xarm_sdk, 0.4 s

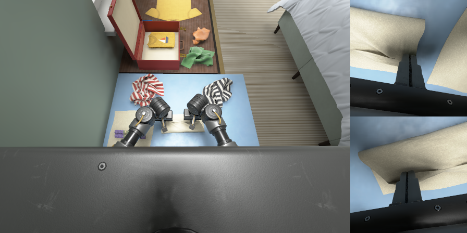R 425 -101 836, 0 0 -100, 1 100 0, 2. L 425 68 835, 7 0 -100, 1 100 0, 2. Base. Head 0 66. Camera 109 0 1617, 41 0 -91, 0 -100 0
right.set_servo_cartesian([425.0, -101.4, 836.4, -180.0, 0.1, 179.6])
right.set_gripper_position(13)
left.set_servo_cartesian([425.0, 68.2, 835.2, 180.0, 4.0, 179.2])
left.set_gripper_position(14)
base.move(0.0, 0.0, 0.0)
head.move(-0.1, 66.1)

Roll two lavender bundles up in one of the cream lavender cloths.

right.set_servo_cartesian([422.7, -108.4, 856.1, -179.9, 3.1, 181.4])
right.set_gripper_position(17)
left.set_servo_cartesian([418.3, 61.9, 857.1, 180.0, 3.5, 181.2])
left.set_gripper_position(17)
base.move(-0.1, 0.0, 0.0)
